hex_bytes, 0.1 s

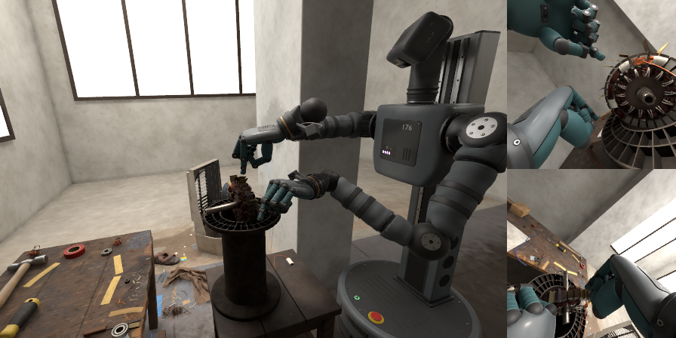R -30 172 593, -40 91 15, -92 -38 -12, 0, tips 21 44 80, 18 46 124, 6 44 75, -10 40 66, -22 39 60. L 13 264 515, -62 64 -45, 52 77 37, 0, tips 21 -44 80, 18 -47 124, 6 -44 75, -10 -40 66, -22 -39 60. Camera 935, -1 28 96, 100 3 0

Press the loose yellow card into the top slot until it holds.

8077FA81C800800800FFF800800800800800800800800800800800800800800800800800800800800800FFF800800800800800800800800800800800800800800800
